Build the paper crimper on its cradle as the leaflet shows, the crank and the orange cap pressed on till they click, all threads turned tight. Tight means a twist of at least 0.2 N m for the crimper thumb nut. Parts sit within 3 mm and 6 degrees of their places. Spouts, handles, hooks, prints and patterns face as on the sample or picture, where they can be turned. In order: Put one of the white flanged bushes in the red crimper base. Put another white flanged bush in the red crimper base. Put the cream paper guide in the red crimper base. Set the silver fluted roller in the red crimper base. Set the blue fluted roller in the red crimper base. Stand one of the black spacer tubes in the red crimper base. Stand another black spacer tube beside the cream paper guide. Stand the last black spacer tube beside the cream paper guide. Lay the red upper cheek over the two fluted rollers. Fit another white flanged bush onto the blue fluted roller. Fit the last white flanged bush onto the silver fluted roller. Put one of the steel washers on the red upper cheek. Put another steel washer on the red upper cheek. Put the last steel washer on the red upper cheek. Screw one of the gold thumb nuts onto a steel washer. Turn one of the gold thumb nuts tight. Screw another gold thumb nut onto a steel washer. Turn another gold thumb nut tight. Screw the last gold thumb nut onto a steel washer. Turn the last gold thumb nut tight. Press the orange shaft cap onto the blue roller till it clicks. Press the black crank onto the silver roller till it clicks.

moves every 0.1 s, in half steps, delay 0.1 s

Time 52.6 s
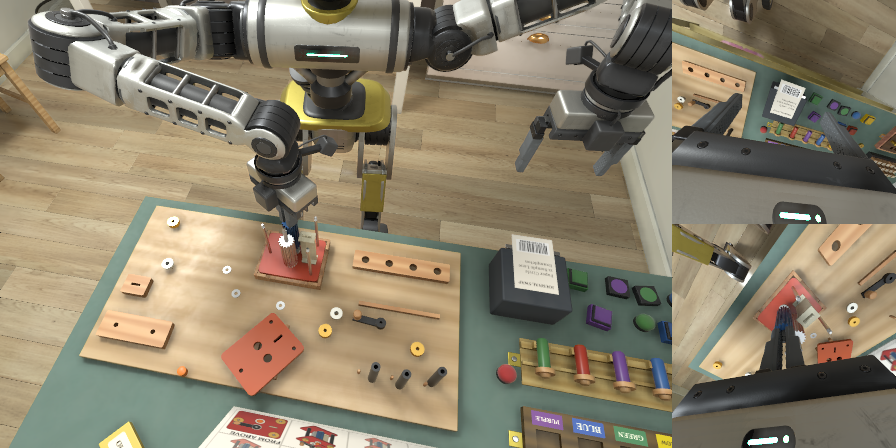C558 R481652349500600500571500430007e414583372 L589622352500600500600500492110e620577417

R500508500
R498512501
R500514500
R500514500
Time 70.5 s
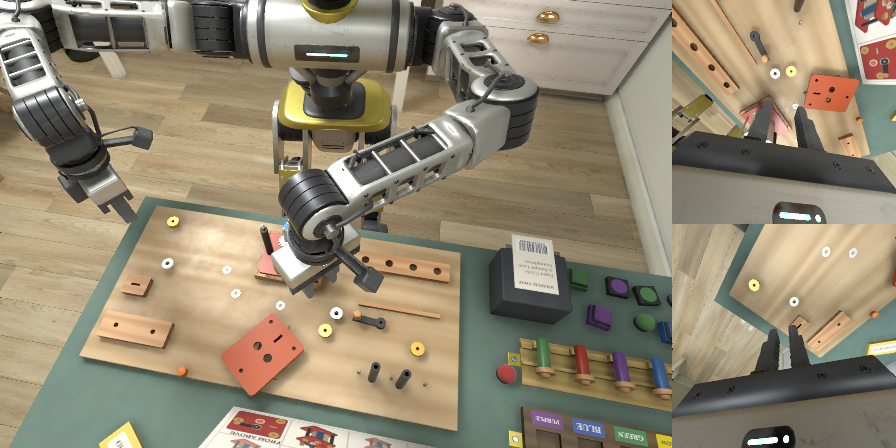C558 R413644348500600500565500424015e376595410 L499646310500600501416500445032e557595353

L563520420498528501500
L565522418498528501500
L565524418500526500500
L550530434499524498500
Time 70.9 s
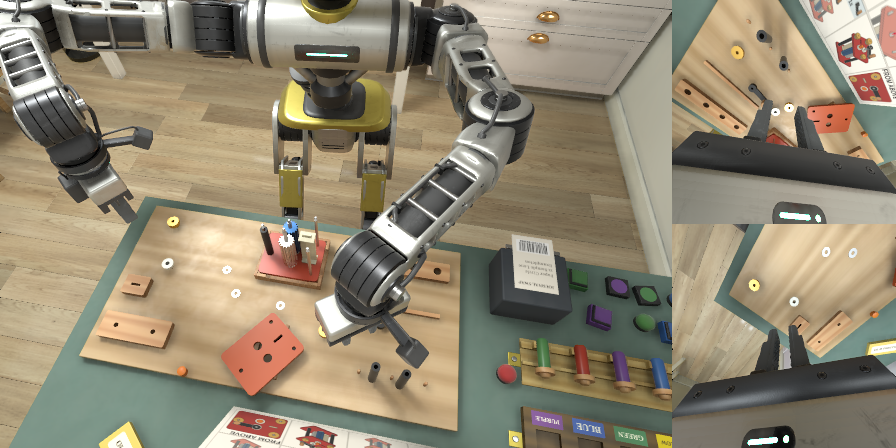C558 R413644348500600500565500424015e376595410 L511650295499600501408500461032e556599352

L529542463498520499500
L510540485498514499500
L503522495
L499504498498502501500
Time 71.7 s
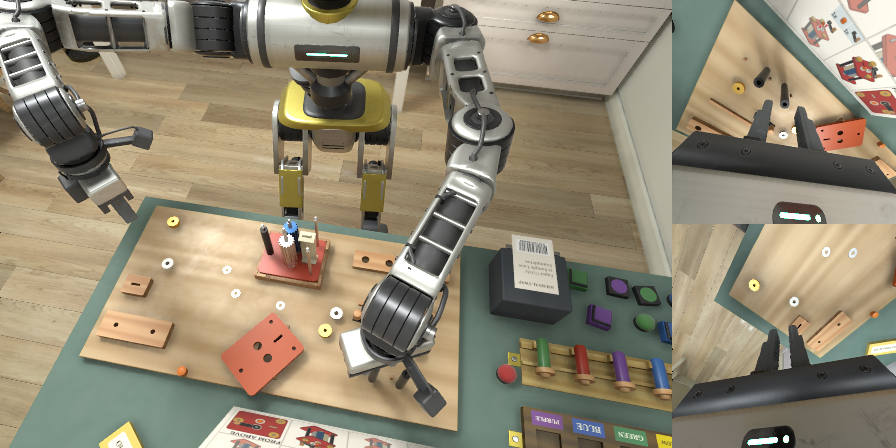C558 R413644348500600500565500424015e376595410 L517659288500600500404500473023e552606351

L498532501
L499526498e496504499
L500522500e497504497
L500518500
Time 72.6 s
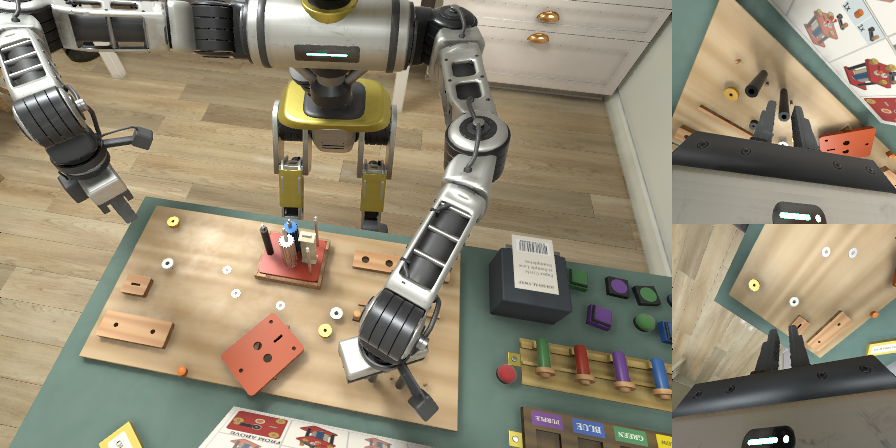C558 R413644348500600500565500424015e376595410 L517666288500600500404500473023e552609351

hold
hold
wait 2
L498480501
L499458502
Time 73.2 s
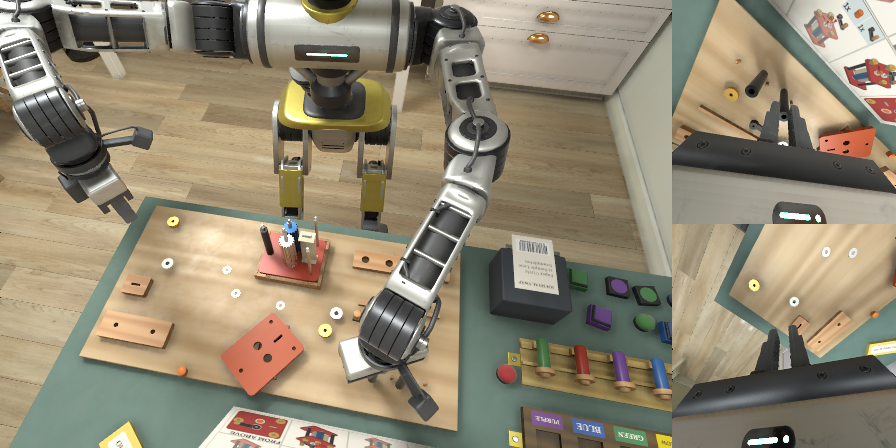C558 R413644348500600500565500424015e376595410 L517666288500600500404500473013e552609351

L496438507500502500500
L491430519
L476434542500502500500
L463442562502504499500e534456511
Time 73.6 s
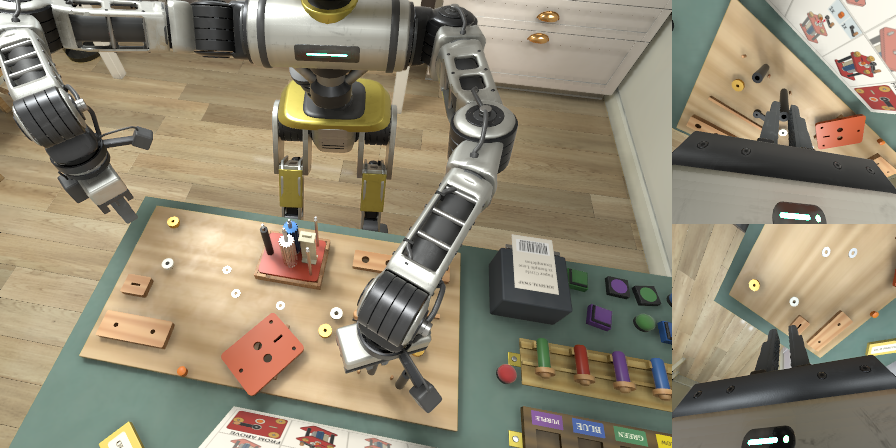C558 R413644348500600500565500424015e376595410 L515655290500600500403500474013e553603351

L457450576502504499500e530456510
L456456581502504499500
L456458581
L453458579500504500500
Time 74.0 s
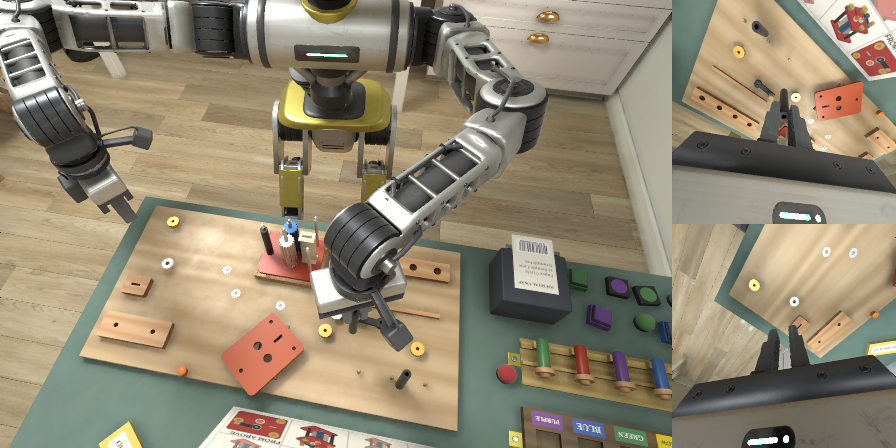C558 R413644348500600500565500424015e376595410 L507644304500600500403500477013e560594353

L453458579500504500500
L454458581e492466510
L454458581502504501500e487464512
L455462577
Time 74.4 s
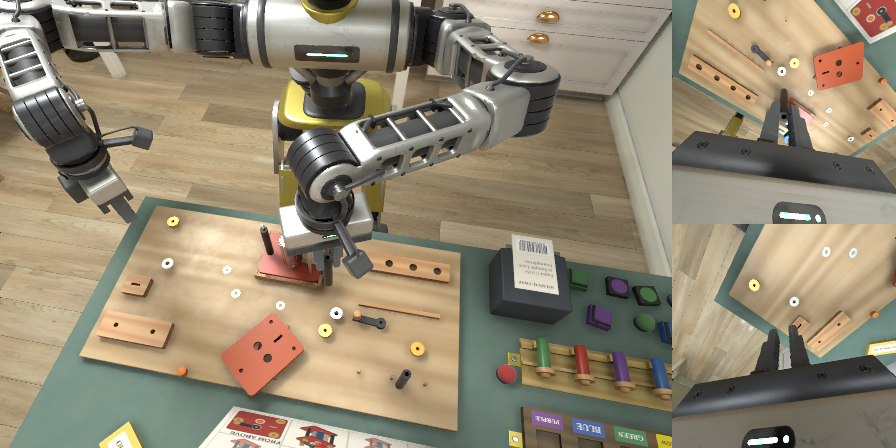C558 R413644348500600500565500424015e376595410 L496633324500600499402500479013e560586356

L466490557502504499500
L478516535
L490518517
L497508505
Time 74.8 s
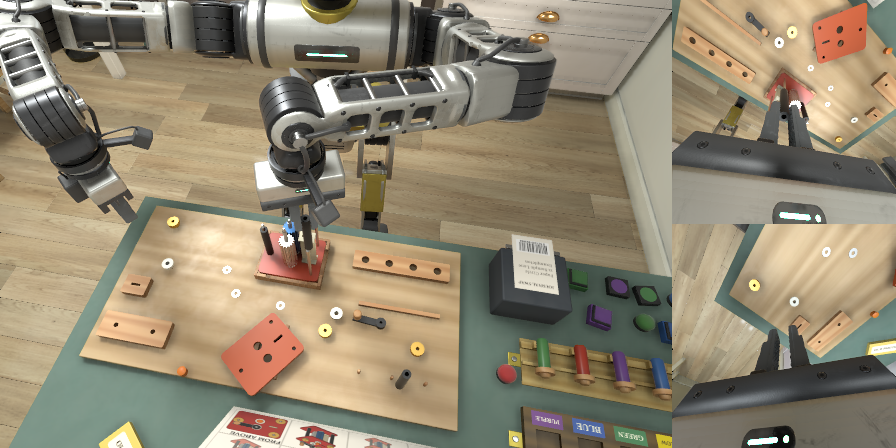C558 R413644348500600500565500424015e376595410 L490632334501600500402501481013e558585356

hold
hold
hold
hold
L500504500
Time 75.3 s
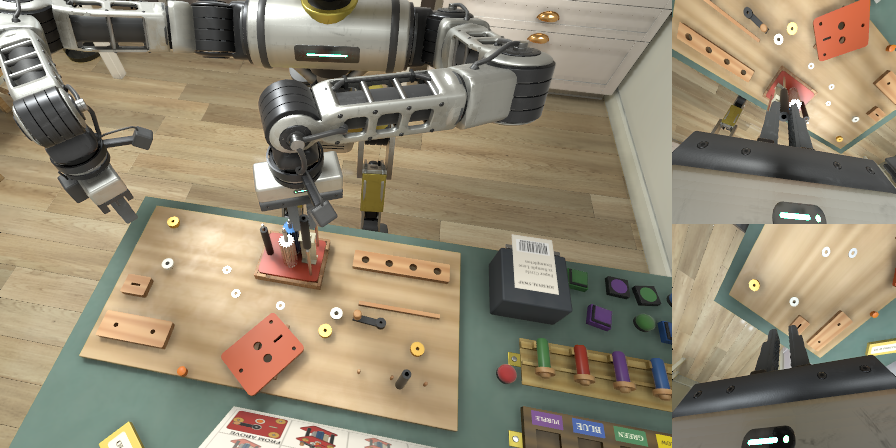C558 R413644348500600500565500424015e376595410 L490633335500600500402500481013e558585356

L499508498
L499508498
L500508500
L500510500
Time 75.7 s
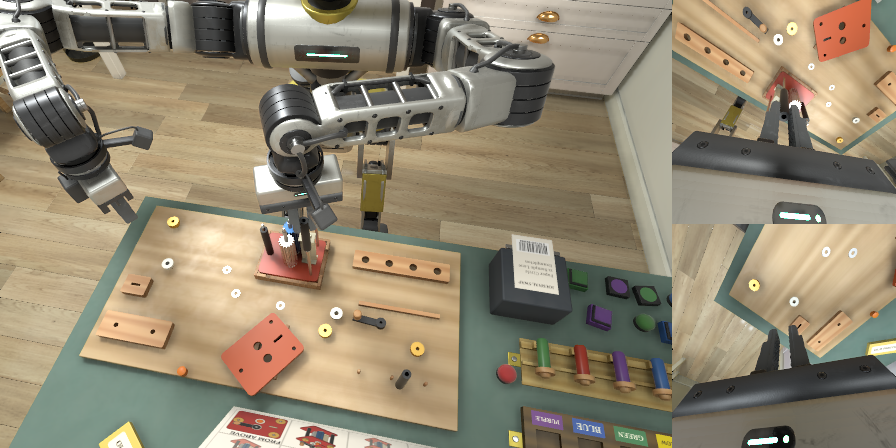C558 R413644348500600500565500424015e376595410 L489634335500600500402500481013e558586356

L502512499
L500512500
L500512500
L500508500
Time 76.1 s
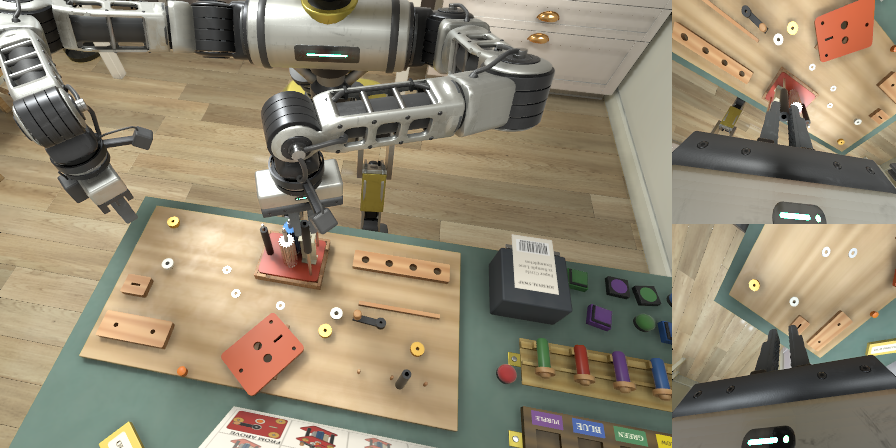C558 R413644348500600500565500424015e376595410 L490637335500600500402501481013e558587355

hold
hold
L500522500
L500542500e503514495
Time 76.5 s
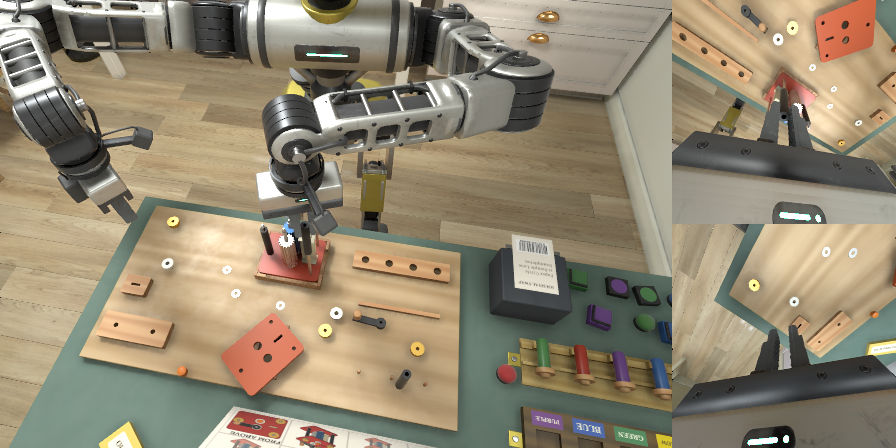C558 R413644348500600500565500424015e376595410 L490638335500600500402500481013e558588355

L500554500e505518495
L500554500
L500556500
L500554500
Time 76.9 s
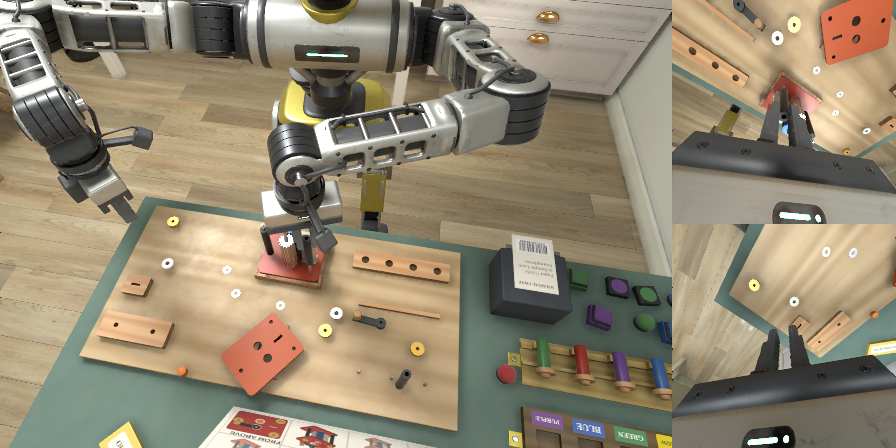C558 R413644348500600500565500424015e376595410 L490649335500600501402501481013e559592354

L500550500
L500540500
L500528500
L500518500
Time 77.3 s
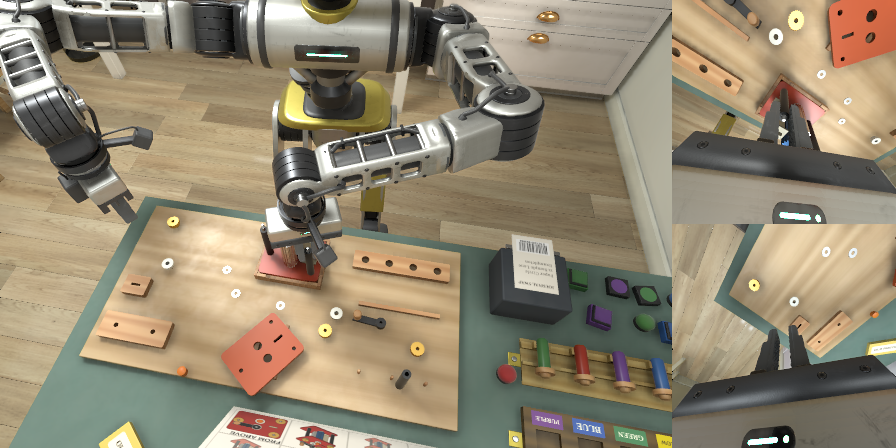C558 R413644348500600500565500424015e376595410 L490659335500600500402501481013e559598352

L500510500
hold
hold
L500500500500500500510
L500500500500500500508
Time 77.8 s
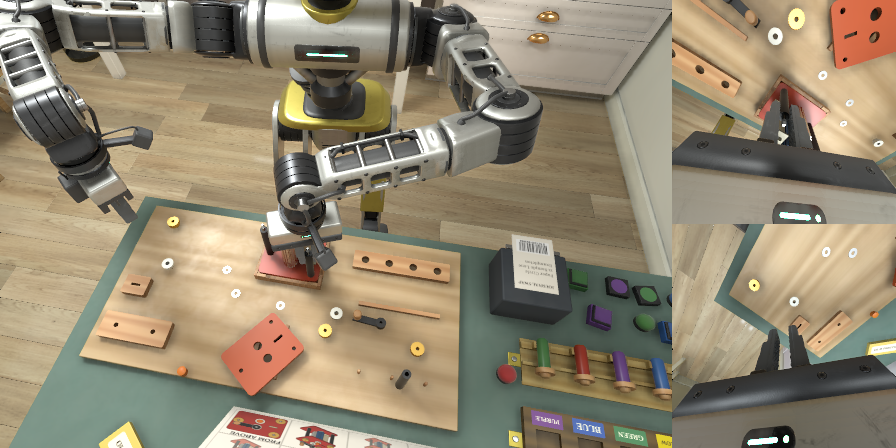C558 R413644348500600500565500424015e376595410 L490661335500600500402500481013e559599352

hold
hold
L500488500
L500468500500502500500e502476506
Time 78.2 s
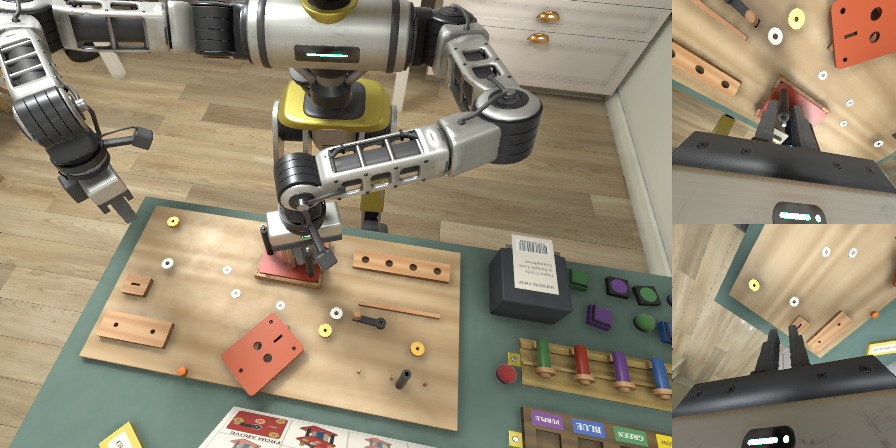C558 R413644348500600500565500424015e376595410 L490661335500600500402500481021e559599352

L505444495498508501500
L510428485500520500500
L526434466500530500511
L544458442500534500500
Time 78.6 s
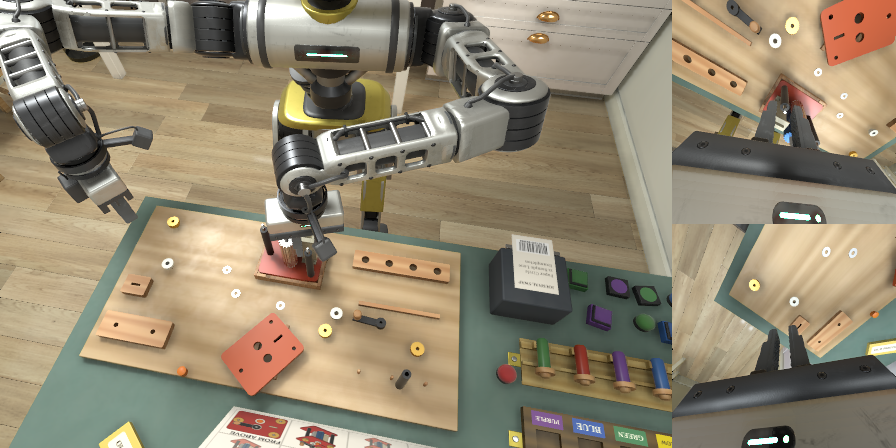C558 R413644348500600500565500424015e376595410 L491650333500600500401500488021e560593353

L558484426500534500500
L565506418500534500500e525514499
L568516415500532500500e520516499
L568518415500530500500e514522496
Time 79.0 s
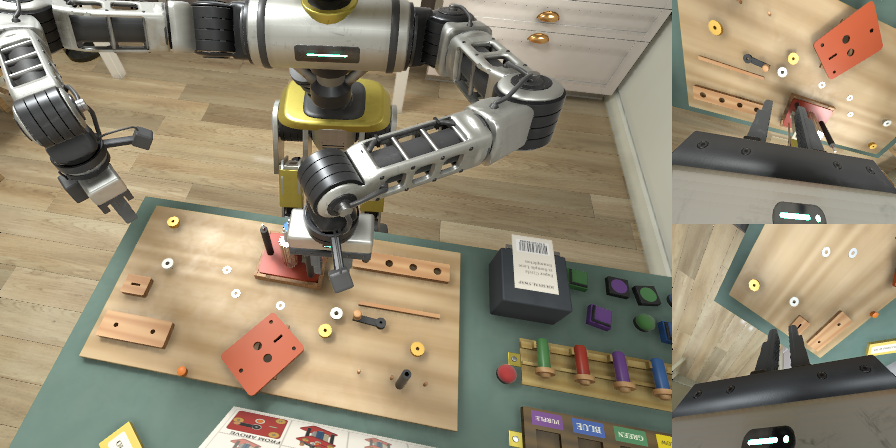C558 R413644348500600500565500424015e376596410 L504646317500600500401500516032e566595353

L568518415500530500500e503520495
L567518413500532500500
L558514424498528501500
L543512445498520499500
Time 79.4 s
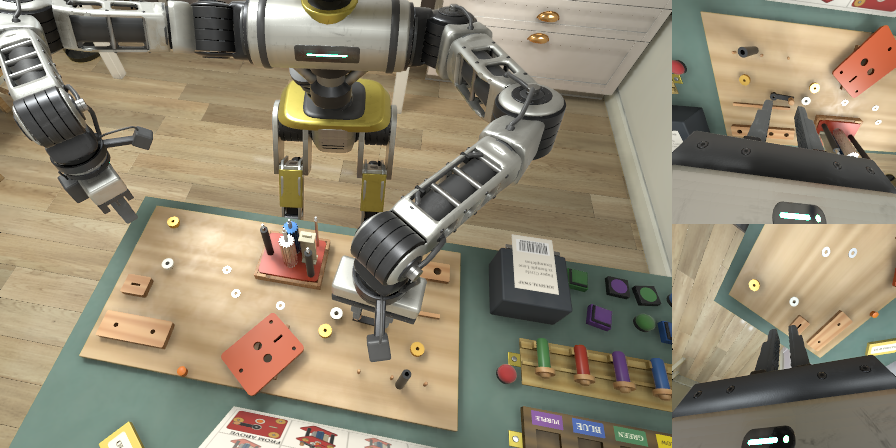C558 R413644348500600500565500424015e376595410 L517649300500600501406499535032e566599353

L529508461498516499500
L521508471498512501500e487536491
L512504482e492536492
L507504494e496516495
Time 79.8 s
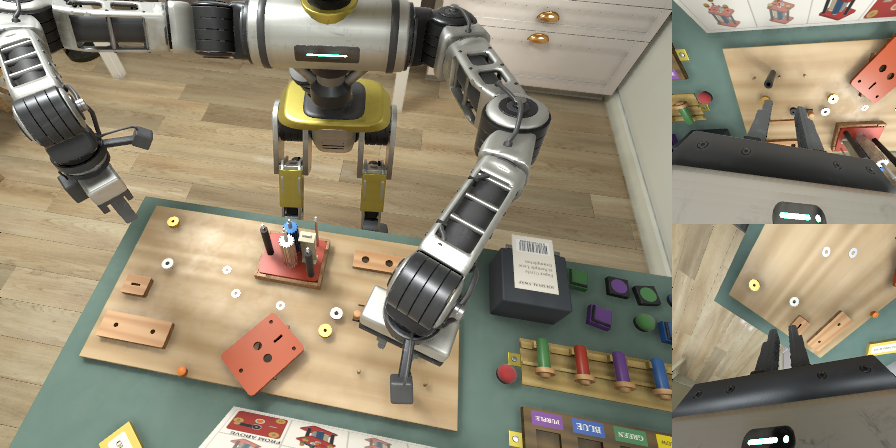C558 R413644348500600500565500424015e376595410 L524651291500600500412500547032e562603351

L500498500499500498500e498502501
hold
hold
L500488500500492500500
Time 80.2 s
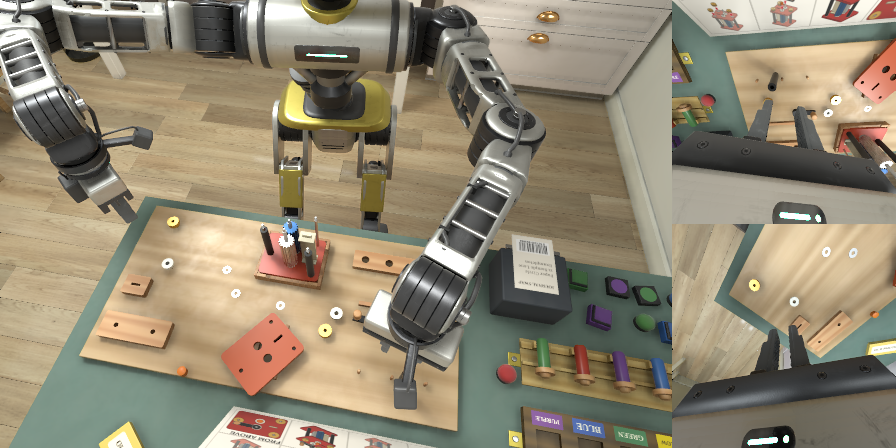C558 R413644348500600500565500424015e376596410 L525651290500600500412500547032e562606351

L499478498500482500500
L503478495500474500500
L506488492500470500500
L511506487500468500500
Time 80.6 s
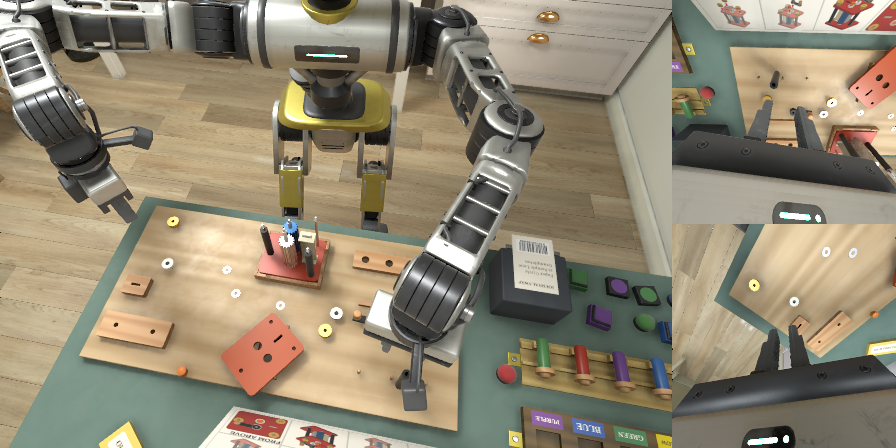C558 R413644348500600500565500424015e376595410 L525648289500600500406500534032e560604351

L512522482500466500500
L514536482500466500500
L512540482498470501500
L509538489498476501500
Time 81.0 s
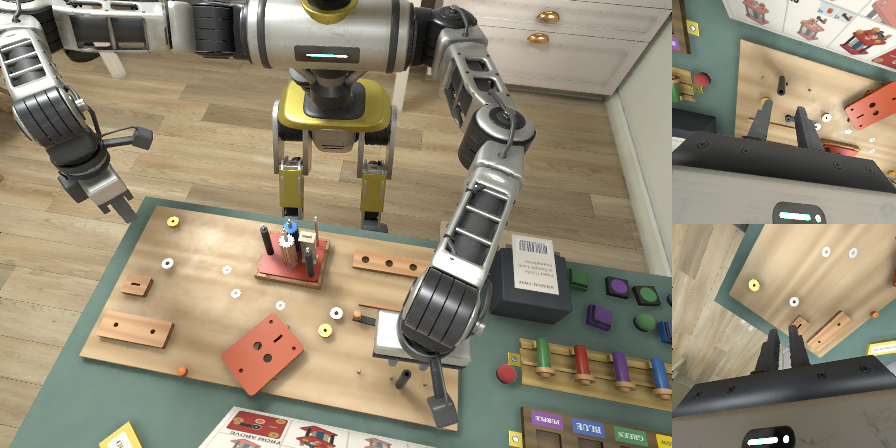C558 R413644348500600500565500424015e376595410 L527652286500600500401500513032e558606351

L505530495500482500500
L501516498500490500500
hold
L500500500
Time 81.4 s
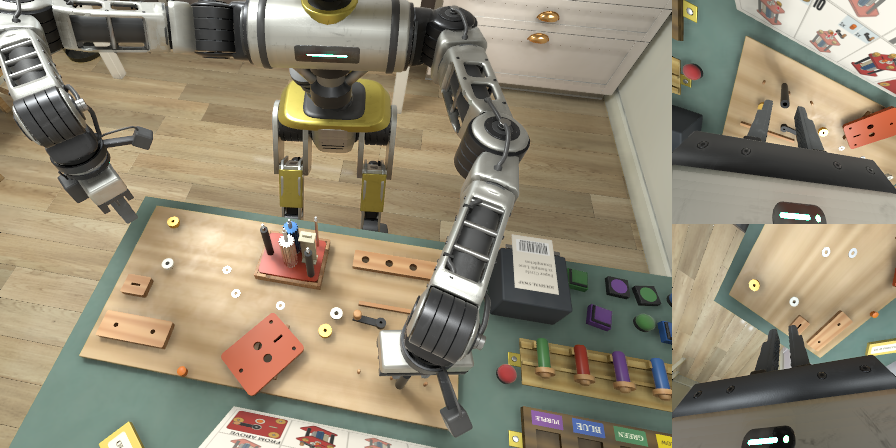C558 R413644348500600500565500424015e376595410 L529658285500600500400500499032e558609351

hold
L500502500500500500491
L500514500
L500526500
